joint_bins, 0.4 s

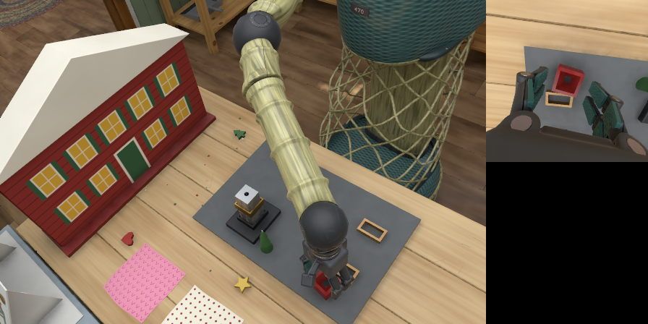R joints 91 -18 72 48 104 77 -113, 796 375 70, -1 0 -100, -7 -100 0, 74. Torso joints 650. Base. Camera 1079 629 992, -32 -54 -78, -72 67 -17

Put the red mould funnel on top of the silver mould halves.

128 128 128 128 128 128 128 169 128 128 128 128
